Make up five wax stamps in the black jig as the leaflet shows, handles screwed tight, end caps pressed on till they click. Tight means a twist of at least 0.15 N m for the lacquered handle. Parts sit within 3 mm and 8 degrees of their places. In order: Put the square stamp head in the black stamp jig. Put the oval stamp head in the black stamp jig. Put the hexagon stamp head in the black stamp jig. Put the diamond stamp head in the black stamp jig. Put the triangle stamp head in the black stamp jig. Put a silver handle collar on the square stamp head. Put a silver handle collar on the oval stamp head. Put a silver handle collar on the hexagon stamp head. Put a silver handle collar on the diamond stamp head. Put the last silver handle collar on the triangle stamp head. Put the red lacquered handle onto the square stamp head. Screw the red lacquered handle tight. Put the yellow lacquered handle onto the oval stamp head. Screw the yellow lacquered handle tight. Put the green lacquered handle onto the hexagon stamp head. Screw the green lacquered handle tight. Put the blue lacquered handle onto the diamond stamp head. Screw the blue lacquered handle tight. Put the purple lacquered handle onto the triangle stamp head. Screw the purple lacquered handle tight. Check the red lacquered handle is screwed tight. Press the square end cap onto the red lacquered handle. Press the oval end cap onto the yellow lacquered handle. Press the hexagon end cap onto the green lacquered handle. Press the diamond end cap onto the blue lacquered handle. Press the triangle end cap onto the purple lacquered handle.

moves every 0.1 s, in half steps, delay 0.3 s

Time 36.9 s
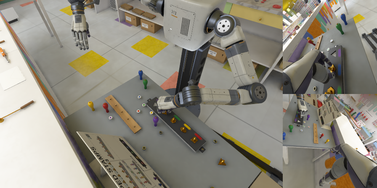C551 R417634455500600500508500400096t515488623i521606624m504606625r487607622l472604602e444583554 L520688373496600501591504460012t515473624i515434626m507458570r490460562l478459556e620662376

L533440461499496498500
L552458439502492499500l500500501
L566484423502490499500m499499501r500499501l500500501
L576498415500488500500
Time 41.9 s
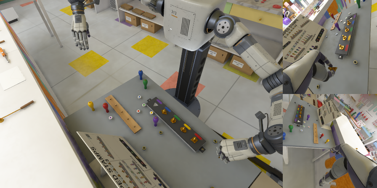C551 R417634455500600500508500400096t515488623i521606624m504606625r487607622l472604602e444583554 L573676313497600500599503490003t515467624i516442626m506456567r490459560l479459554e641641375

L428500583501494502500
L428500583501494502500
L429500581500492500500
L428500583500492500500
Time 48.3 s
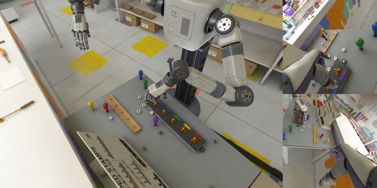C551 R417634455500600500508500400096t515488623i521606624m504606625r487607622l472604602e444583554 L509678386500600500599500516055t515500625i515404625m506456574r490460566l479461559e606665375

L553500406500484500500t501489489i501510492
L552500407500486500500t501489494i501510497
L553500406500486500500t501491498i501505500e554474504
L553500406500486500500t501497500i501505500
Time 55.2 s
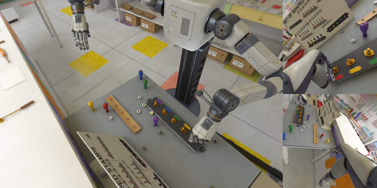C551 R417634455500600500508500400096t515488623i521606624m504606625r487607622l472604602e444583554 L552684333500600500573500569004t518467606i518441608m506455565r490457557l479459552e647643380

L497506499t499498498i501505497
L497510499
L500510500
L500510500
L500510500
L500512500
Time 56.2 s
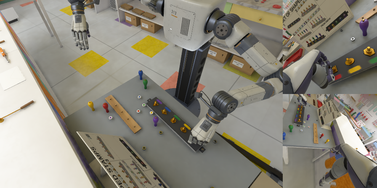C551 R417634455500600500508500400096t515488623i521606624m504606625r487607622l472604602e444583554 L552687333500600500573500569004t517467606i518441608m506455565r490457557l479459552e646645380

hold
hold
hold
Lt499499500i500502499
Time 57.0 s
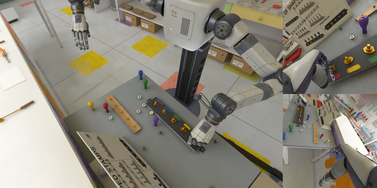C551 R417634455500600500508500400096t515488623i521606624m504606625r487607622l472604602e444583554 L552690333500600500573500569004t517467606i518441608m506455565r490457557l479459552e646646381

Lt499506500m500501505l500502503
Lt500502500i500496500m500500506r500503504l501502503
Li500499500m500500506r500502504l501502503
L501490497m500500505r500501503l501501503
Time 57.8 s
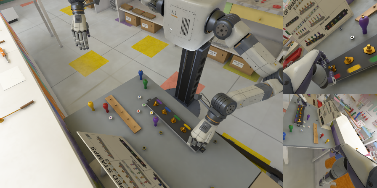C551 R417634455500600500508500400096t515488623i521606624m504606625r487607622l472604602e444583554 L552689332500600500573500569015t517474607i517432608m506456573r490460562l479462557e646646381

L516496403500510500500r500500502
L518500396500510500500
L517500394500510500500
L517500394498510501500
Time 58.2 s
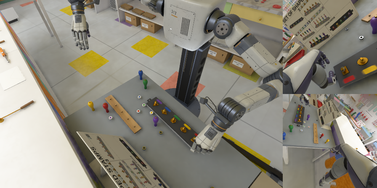C551 R417634455500600500508500400096t515488623i521606624m504606625r487607622l472604602e444583554 L554685321500600500576500566015t517474607i517432608m506456574r490460565l479462559e644644378

L517502394498510501500
L516508403498510501500
L514522416500508500500
L510532439499506498500
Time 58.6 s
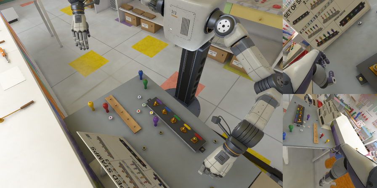C551 R417634455500600500508500400096t515488623i521606624m504606625r487607622l472604602e444583554 L558685298500600500580500560015t517474607i517432608m506456574r490460566l479461560e633647373

L506536468
L503528490497500499500
L502514499
hold
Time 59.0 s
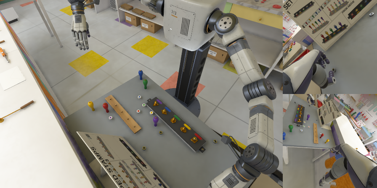C551 R417634455500600500508500400096t515488623i521606624m504606625r487607622l472604602e444583554 L560689283500600501584500555015t517474607i517432608m506456574r490460566l479461560e618648367

hold
hold
L501508502
L503514501
L501522502
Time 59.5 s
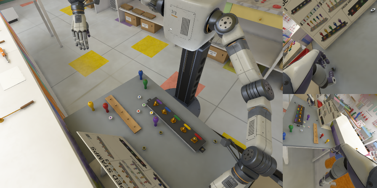C551 R417634455500600500508500400096t515488623i521606624m504606625r487607622l472604602e444583554 L561692282500600500583500555015t517474607i517432608m506456574r490460566l479461560e617649367

L500524500
L500522500
L500514500
L500508500
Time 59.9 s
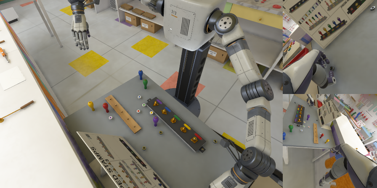C551 R417634455500600500508500400096t515488623i521606624m504606625r487607622l472604602e444583554 L561694282500600500583500555015t517474607i517432608m506456574r490460566l479461560e617650367

hold
hold
Lt500495500i500505501
hold
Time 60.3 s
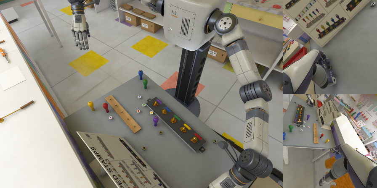C551 R417634455500600500508500400096t515488623i521606624m504606625r487607622l472604602e444583554 L561698282500600500583500555015t517474607i517432607m506456574r490460566l479461560e616651368

hold
Li501505500
Lt500499500i501506500
Lt500498500
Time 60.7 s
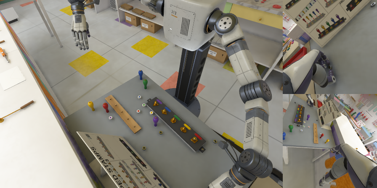C551 R417634455500600500508500400096t515488623i521606624m504606625r487607622l472604602e444583554 L561698282500600500583500555009t517470607i518436608m506456574r490460566l479461560e616651368

Lt500497500i500505500
Lt500500499i500501499
Lt501498498i501503498m500500498r500500498l500499498
L500502500m500500497r500500497l501500497
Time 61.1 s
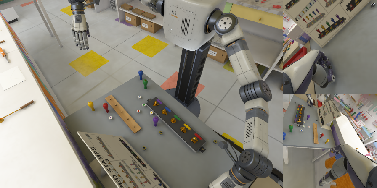C551 R417634455500600500508500400096t515488623i521606624m504606625r487607622l472604602e444583554 L561698282500600500583500555005t517468607i518441608m506456574r490460566l479461560e616651368

L500500500t501496498i501504498m500500497l501499497
L500494500t500497499m500500497r500500497l501499497
L500484500i500505498m500500497r500500497
L500470500m500500497l500500498
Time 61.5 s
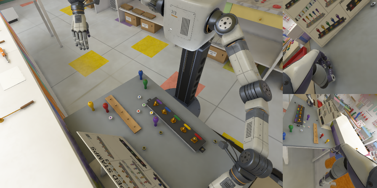C551 R417634455500600500508500400096t515488623i521606624m504606625r487607622l472604602e444583554 L561698282500600500583500555004t518467606i519442608m506456572r490460564l479461557e616651368

L499454503m500500497r500500497l500500498
L493434517
L488422538m500500497r499499498l500499498
L483442564
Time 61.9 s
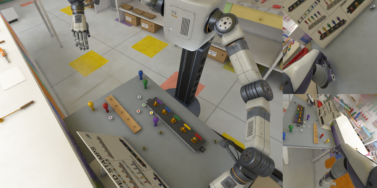C551 R417634455500600500508500400096t515488623i521606624m504606625r487607622l472604602e444583554 L561694283500600500583500555004t518467606i518442608m506456568r490460561l479460555e617650367

L477468585
L473490595m500499499r500499499
L471498596
L469502596
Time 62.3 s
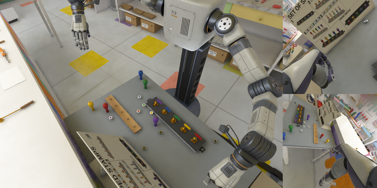C551 R417634455500600500508500400096t515488623i521606624m504606625r487607622l472604602e444583554 L558681292500600499583500555004t518467606i518442608m506456565r490459558l479459553e624647368

L471500597
L471500597
L471500596
L471500596
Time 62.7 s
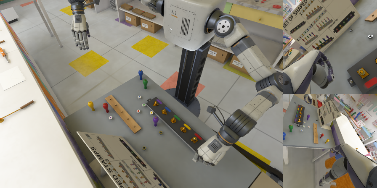C551 R417634455500600500508500400096t515488623i521606624m504606625r487607622l472604602e444583554 L552680312500600500583500555004t518467606i518442608m506455564r490458558l479459552e635647373

L472500593
L475504585
L478510576
L485518548
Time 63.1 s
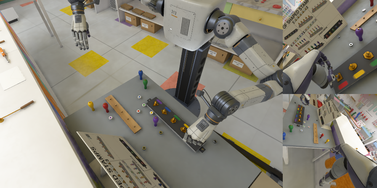C551 R417634455500600500508500400096t515488623i521606624m504606625r487607622l472604602e444583554 L545680332500600500583500555004t518467606i518442608m506455564r490458558l479459552e641646377

L491524522
L496518508
hold
hold
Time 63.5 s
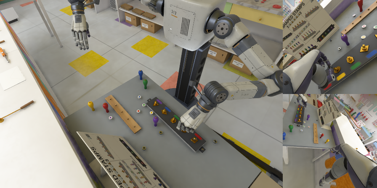C551 R417634455500600500508500400096t515488623i521606624m504606625r487607622l472604602e444583554 L541683345500600500583500555004t518467606i518442608m506455564r490458558l479459552e641648378

Lt498498498
hold
L499504498
L499508498
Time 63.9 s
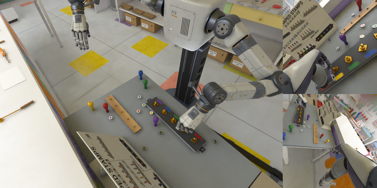C551 R417634455500600500508500400096t515488623i521606624m504606625r487607622l472604602e444583554 L541684346500600500583500555004t518467606i518442608m506455564r490458558l479459552e641649379

L500510500
L502510499
L502510499
L499510498
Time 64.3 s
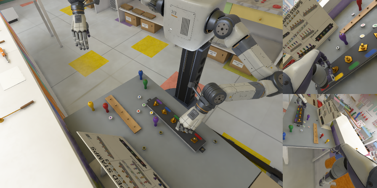C551 R417634455500600500508500400096t515488623i521606624m504606625r487607622l472604602e444583554 L541685346500600500583500555004t517467606i518441608m506455564r490458558l479459552e641650379

L499514498
L500516500
L501514502
L500512500
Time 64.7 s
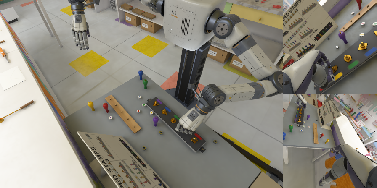C551 R417634455500600500508500400096t515488623i521606624m504606625r487607622l472604602e444583554 L541688346500600500583500555004t517467606i518441608m506455564r490458558l479459552e641650379

L500508500
hold
hold
Lt500499500i501504498
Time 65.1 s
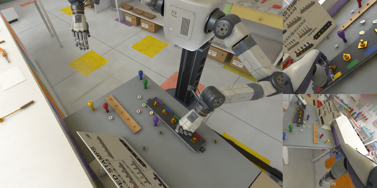C551 R417634455500600500508500400096t515488623i521606624m504606625r487607622l472604602e444583554 L541690346500600500583500555004t517467606i518441608m506455564r490458558l479459552e641651380

Li500502499
Lt500501500i500499500
Lt500504501i500497500
Lt500506501i500495500
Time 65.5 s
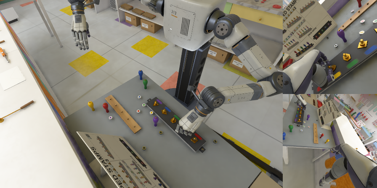C551 R417634455500600500508500400096t515488623i521606624m504606625r487607622l472604602e444583554 L541690346500600500583500555004t517467606i518441608m506455564r490458558l479459552e641651380

Lt500508500i499491499m500501504r500500503l500501503
Lt500503499i499493499m500501507r500500504l500501504
Li499497500m500501507r500501503l500501503
L500496500m500500506r500500502l500500502
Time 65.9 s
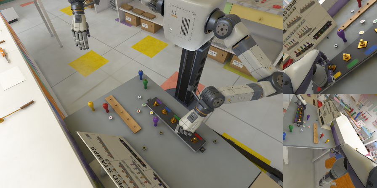C551 R417634455500600500508500400096t515488623i521606624m504606625r487607622l472604602e444583554 L541690346500600500583500555011t517472607i518437608m506455564r490458558l479459552e641651380

L502480499r500500502l500500502
L508464497r500500502
L529460487m500500501r500500502
L554466478r500500502l501500502
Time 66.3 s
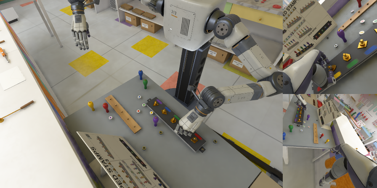C551 R417634455500600500508500400096t515488623i521606624m504606625r487607622l472604602e444583554 L541690346500600500583500555015t517474606i517432608m506456573r490459562l478460556e641651380

L569482473
L569492473e551452524
L572498470r500501501l500501501e540518545
L585504465e532558561
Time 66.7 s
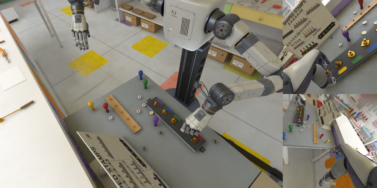C551 R417634455500600500508500400096t515488623i521606624m504606625r487607622l472604602e444583554 L549683343500600500583500555014t517474606i517433608m506456574r490459564l478460558e647643380

L593512462r500501501
L584530468
L563544475
L533546486
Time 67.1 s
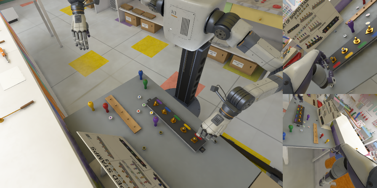C551 R417634455500600500508500400096t515488623i521606624m504606625r487607622l472604602e444583554 L565683336499600500583500555014t517474606i517433608m506456574r490459566l478461560e656642388

L511534494
L500518500
hold
hold
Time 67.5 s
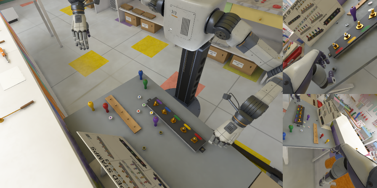C551 R417634455500600500508500400096t515488623i521606624m504606625r487607622l472604602e444583554 L576691332500600500583500555014t517474606i517433608m506456574r490460566l478461560e659649397

hold
L500506500
L500514500
L500522500
L500524500
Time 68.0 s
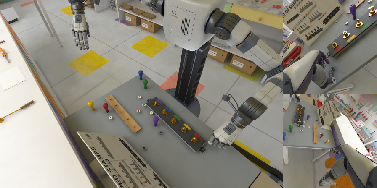C551 R417634455500600500508500400096t515488623i521606624m504606625r487607622l472604602e444583554 L576692332500600500583500555014t517474606i517433608m506456574r490460566l478461560e659650397

L500520500
L500514500
hold
L500502500
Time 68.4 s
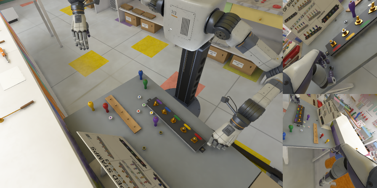C551 R417634455500600500508500400096t515488623i521606624m504606625r487607622l472604602e444583554 L576696332500600500583500555014t517474606i517433608m506456574r490460566l478461560e659651398

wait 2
Lt501495500i501505500
hold
Li501506500
Lt500498500i500506500
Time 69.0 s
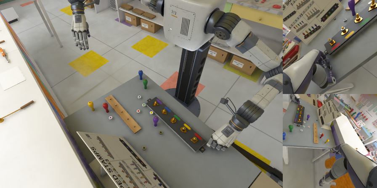C551 R417634455500600500508500400096t515488623i521606624m504606625r487607622l472604602e444583554 L576698332500600500583500555014t517474606i517433608m506456574r490460566l478461560e659652398

Li501505500
Lt500498500i501506500
Lt500501500i500501499
Lt500498499i500503498m500500498r500500498l501499498
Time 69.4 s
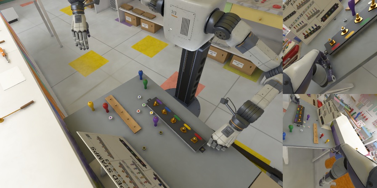C551 R417634455500600500508500400096t515488623i521606624m504606625r487607622l472604602e444583554 L576698332500600500583500555006t518469606i518439608m506456574r490460566l478461560e659652398

L500498500t500497498i500503497m500500497r500500497
L500490500t501496498i501504498m500500497l501500497
L500478500i501505498m500500497r500500497l501500497
L500464500t500497499m500500497r500500497
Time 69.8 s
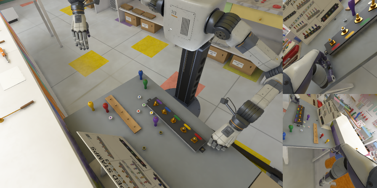C551 R417634455500600500508500400096t515488623i521606624m504606625r487607622l472604602e444583554 L576698332500600500583500555005t518469607i518442608m507456574r490460566l479461559e659652398

L489446506m500500497r500500497l500500498
L472426516m500500497r500500497l500500498
L446428532
L420456548m500500497r500499498l500499498e485454452
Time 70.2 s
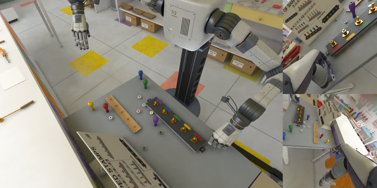C551 R417634455500600500508500400096t515488623i521606624m504606625r487607622l472604602e444583554 L576694332500600500583500555003t518467606i518442608m507456570r490460562l479461556e659650398

L409480554
L414494550
L420500548m500499499r499499499l500499499e461478450
L421502547e445538467
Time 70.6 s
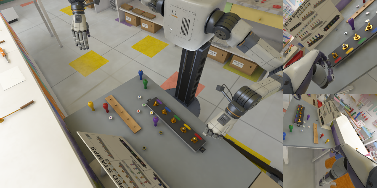C551 R417634455500600500508500400096t515488623i521606624m504606625r487607622l472604602e444583554 L566681339500600500583500555003t518467606i518442609m507456566r490460559l479460554e657644391

L416500551e425582476
L415502552
L418506549
L435512538
